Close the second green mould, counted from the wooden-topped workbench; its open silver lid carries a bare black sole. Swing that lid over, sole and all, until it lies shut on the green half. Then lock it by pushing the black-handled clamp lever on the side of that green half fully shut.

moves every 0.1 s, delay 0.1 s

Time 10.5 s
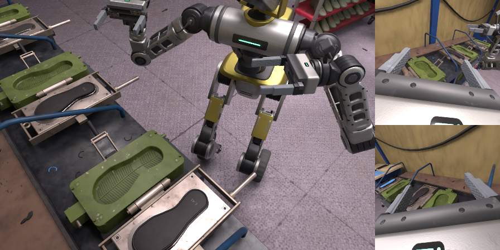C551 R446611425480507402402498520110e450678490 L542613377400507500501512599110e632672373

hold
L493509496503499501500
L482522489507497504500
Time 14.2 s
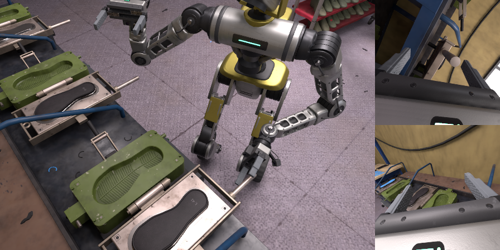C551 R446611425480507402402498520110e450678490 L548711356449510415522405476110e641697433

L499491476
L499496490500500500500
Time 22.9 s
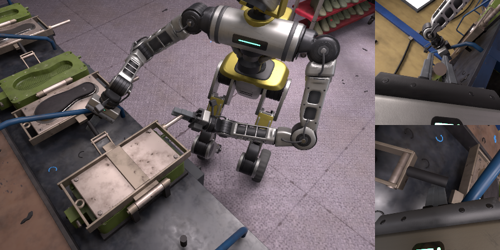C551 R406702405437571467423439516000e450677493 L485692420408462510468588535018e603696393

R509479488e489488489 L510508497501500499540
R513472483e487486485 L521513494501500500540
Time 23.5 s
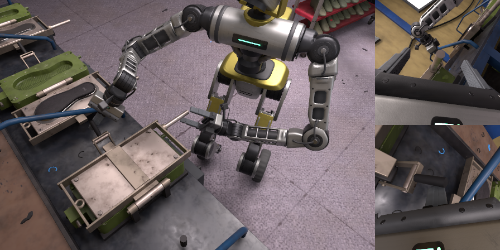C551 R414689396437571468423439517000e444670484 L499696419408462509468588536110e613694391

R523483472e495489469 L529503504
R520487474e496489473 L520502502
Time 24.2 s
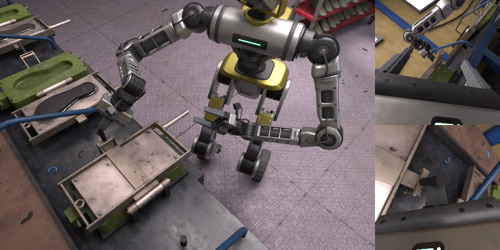C551 R423684386437571469423438516000e441665471 L510697421408462509468588535110e624692391

R508495489e499497492
R512495485e499494487
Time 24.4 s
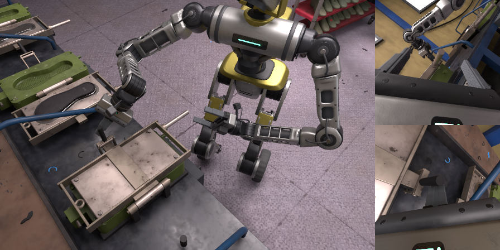C551 R423684386437571469423438516000e441665470 L510697421408462509468588535110e624692391

R513495485e499494487
R511496487e500495489
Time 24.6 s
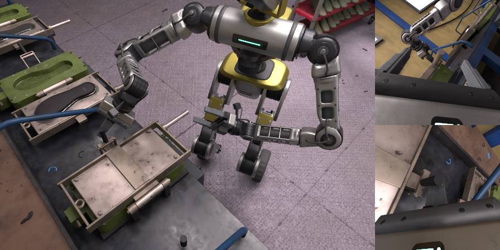C551 R425684384436571470423438516000e441664468 L510697421408462509468588535110e624692391

R512496487e500496491
R514496485e501497489
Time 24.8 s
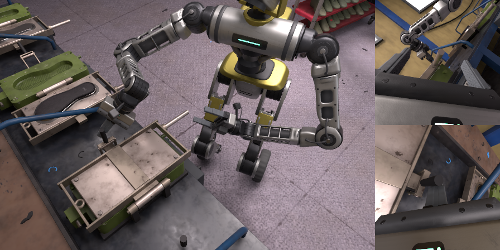C551 R425684384436571471424438517000e440663467 L510697421408462509468588535110e624692391

R516496484e500497490
R517496483e501498491
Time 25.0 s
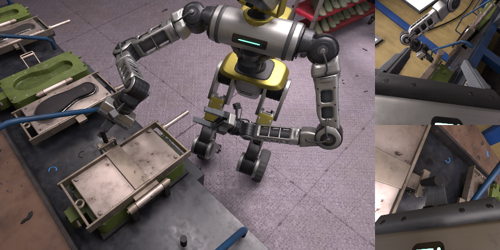C551 R425684384435571472424437518000e440661466 L510697421408462509468588535110e624693391

Re502499491
R517496482
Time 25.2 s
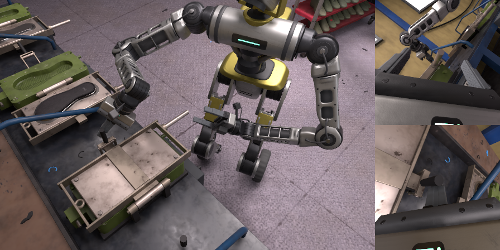C551 R425684384435571473424437518000e440660466 L510697421408462509468588535110e624692391

hold
hold
R513491493e495491504
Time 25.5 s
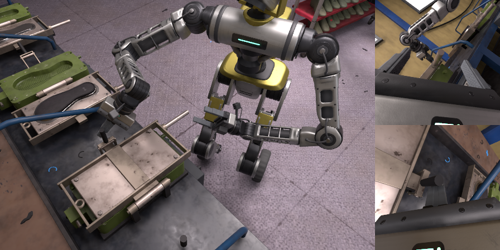C551 R425684384435571473424437518000e440660466 L510697421408462509468588535110e624692391

R510485504e491484514
R513472514 L502499499500500501500
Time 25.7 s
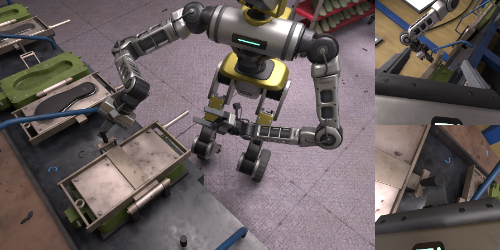C551 R425684384435571471424438517000e439659467 L510697421408463509468588536110e624693391

R515464520 L501499500
R514467520e494483508
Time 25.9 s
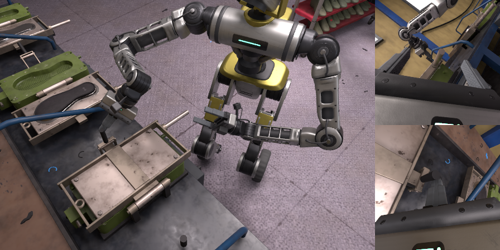C551 R429676388437570468423438517000e436654471 L511697420408462509467587535110e624693391

R517467518e493475503
R517469514e493474501
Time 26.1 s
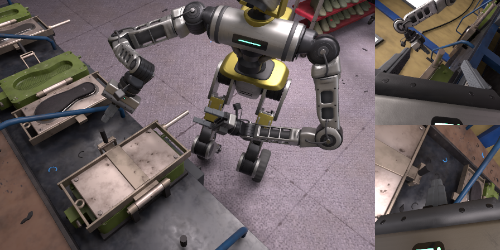C551 R431670391437570467423439517000e436652472 L510697420408462509467587536110e624692391

R514475510e496477497
R509486505e498487497
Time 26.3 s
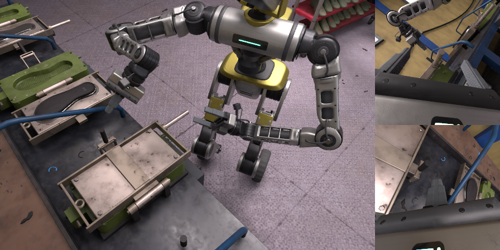C551 R436662395437570467423439517000e434643471 L510697420408462509467587536110e623692391

Re499495499
R500500500
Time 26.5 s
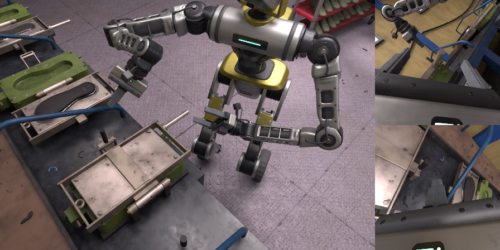C551 R437660396437570467423439517000e434643471 L510697420408462509467587535110e623692391

hold
hold
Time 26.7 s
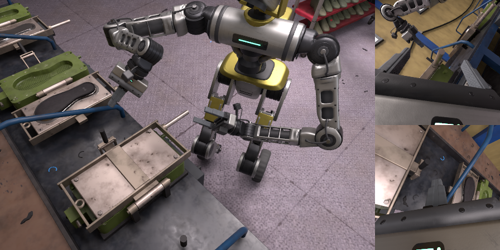C551 R438660396437570467423439517000e434642471 L510697420408462509467587536110e623692391

hold
R499501500
hold
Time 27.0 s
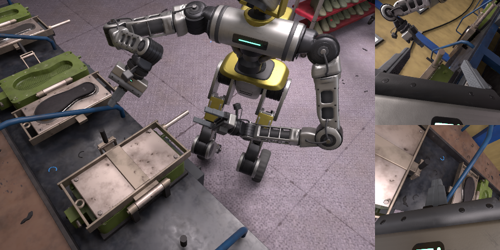C551 R437660396437570467423439517000e434642471 L510697420408462509467587536110e623692391

hold
hold
R500500500500500500540
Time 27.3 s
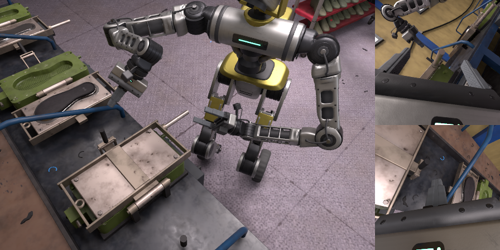C551 R437660396437570467423439516000e434642471 L510697420408462509467587536110e623692391

R500500500500500500540
R500500500500500500540
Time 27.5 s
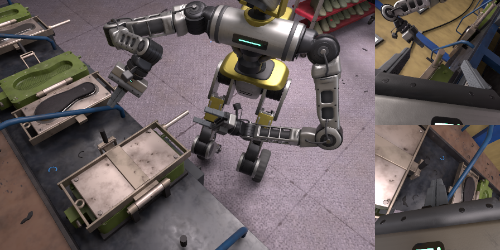C551 R437660396437570467423439516016e434642471 L510697420408462509467587536110e624692391

R500500500500500500540
R500500500500500500540
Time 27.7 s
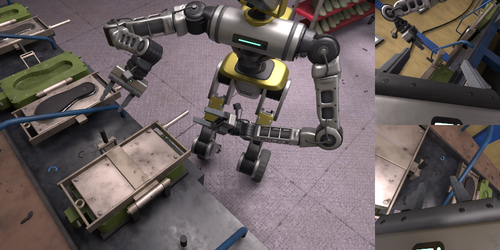C551 R437660396437570467423439516071e434642471 L510697420408462509467587536110e624692391

R500500500500500500530
hold
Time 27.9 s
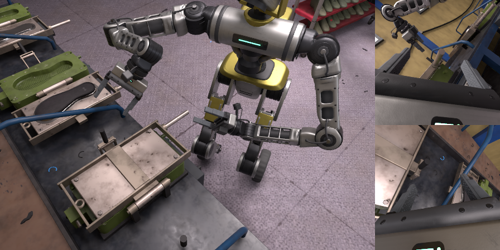C551 R437660396437570467423439516096e434642471 L510697420408462509467587536110e624692391

hold
hold
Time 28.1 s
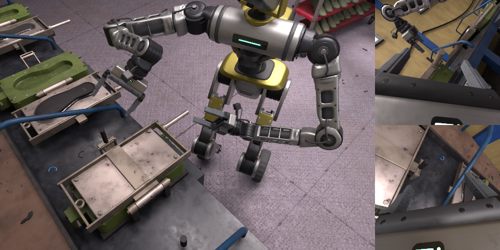C551 R437660396437570467423439516110e434642471 L510697420408462509467587536110e623692391

hold
hold
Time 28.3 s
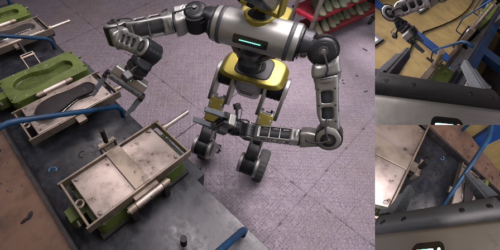C551 R437660396437570467423439516110e434642471 L510697420408462509467587536110e623692391

hold
hold
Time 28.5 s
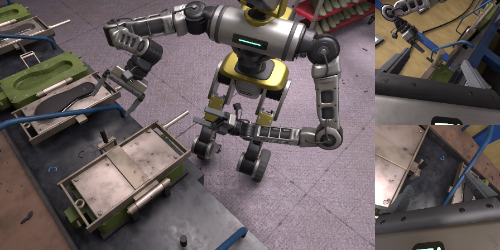C551 R437660396437570467423439516110e434642471 L510697420408462509467587536110e623692391

hold
hold
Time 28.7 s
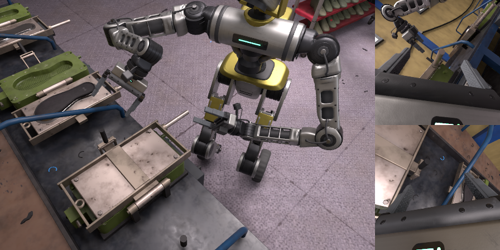C551 R437660396437570467423439516110e434642471 L510697420408462509467587536110e623692391

done
